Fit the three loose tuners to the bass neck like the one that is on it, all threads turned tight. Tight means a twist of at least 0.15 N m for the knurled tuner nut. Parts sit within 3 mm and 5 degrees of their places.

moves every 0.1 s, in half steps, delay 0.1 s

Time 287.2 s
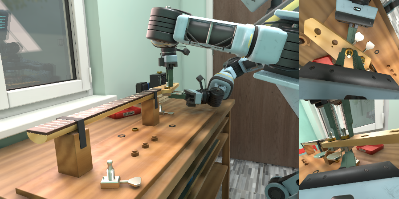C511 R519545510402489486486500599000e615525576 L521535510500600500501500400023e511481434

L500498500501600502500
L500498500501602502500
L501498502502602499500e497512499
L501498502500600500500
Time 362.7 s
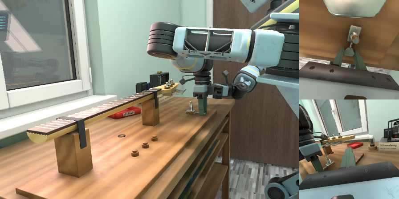C511 R557544539402488486486500599000e661516593 L554566499501600501550499586031e511491438

L516464571500486500500e527480553
L518462592500484500500
L513466599500482500500
L484480587500482500500
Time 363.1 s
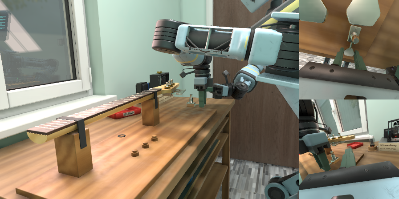C511 R557544539402487486486500599000e661516593 L557559513501600500542499591031e516488449

L453490567502484499500e517506529
L438496545502490499500e506504512
L436500528
L454500515
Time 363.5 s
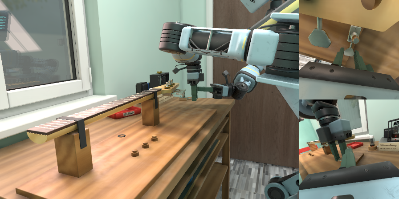C511 R557544538402488486486500599000e661516593 L549556528502600500532499595031e521489457

L472500507
L488500504500498500500
hold
hold
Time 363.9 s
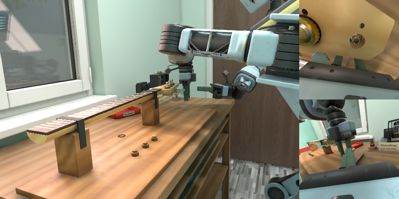C511 R557544539402487486486500599000e661516593 L542556531502600500531499595031e521491457

hold
hold
Re496492497 L496496500501500502500
L490490498
L490482498502500504500
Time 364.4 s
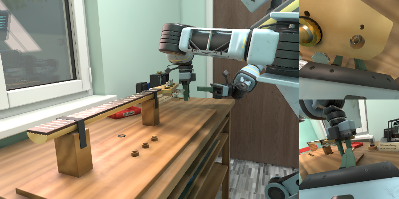C511 R557543539402487486486500599000e661516593 L542555531502600501531499595031e521490457

L492478497
L496474500
L500480500498498501500
L500488500
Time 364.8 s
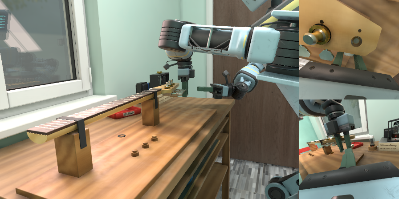C511 R557544539402488486486500599000e661515593 L540551530500600501531499595031e521487456

L500496500500500500500
hold
hold
hold
L498500501504500507500
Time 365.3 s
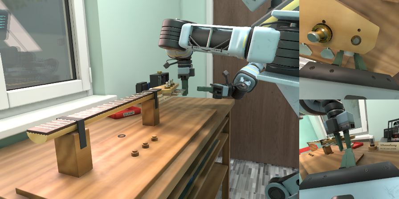C511 R557544539402488486486500599000e661515593 L540550530500600501531499595031e521487456

L496500502506500512500
L496498502505498513500
L496498502503498510500
L500498500
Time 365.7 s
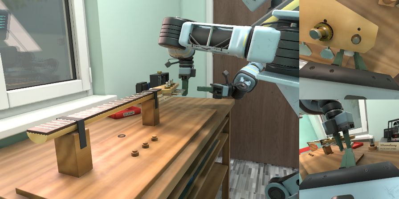C511 R557544539402487486486500599000e661515593 L540550531493600504530498595031e521485456

L500496500499500498500
L500492500497500495500
L502492499497502490500
L504490498496502488500
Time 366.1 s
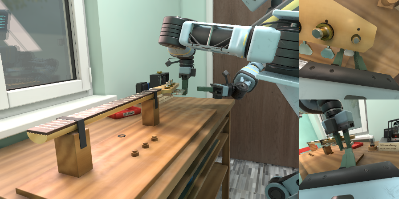C511 R557544539402488486486500599000e661515593 L540549531493600503530499595031e521485456

L504490498496500488500
hold
hold
L500498500
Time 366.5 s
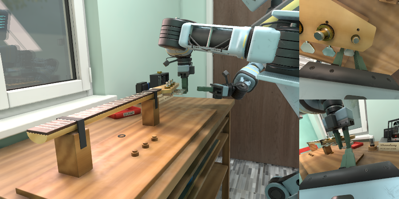C511 R557544539402488486486500599000e661515593 L540547530501600501530499595031e521486456

hold
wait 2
L500490500
R497502499 L500482500e504482498
R483508497 L500480500
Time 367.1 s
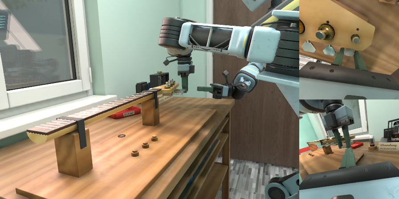C511 R557544539402488486486500599000e661515593 L540545530501600501530498595031e521485455

R463516494 L500484500
R441518490
R427514488
R422506488e425504485 L500500500
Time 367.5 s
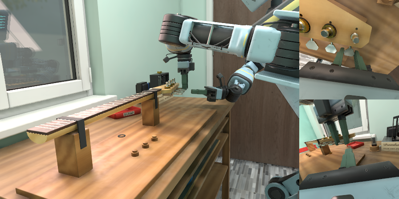C511 R547547537402487486486500599000e653518592 L540543530501600501530499595031e521483455

R425502489e431500484
R432500490e440500484
R444500491
R460496496
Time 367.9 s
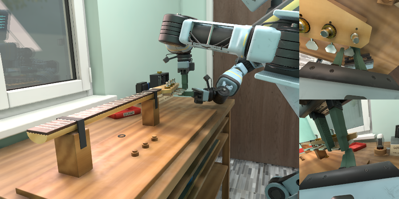C511 R531548535402487486486500599000e637519588 L540543530501600501530499595031e521483455

R474494498
R487490497
R497488499
R500490500
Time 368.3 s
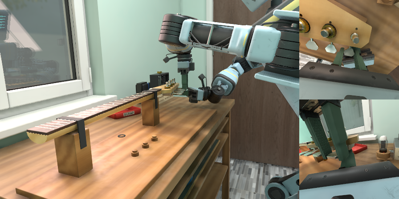C511 R526546534402487486486500599000e632519587 L540543530501600501530499595031e521483455

R500490500
hold
hold
L500502500500500500510
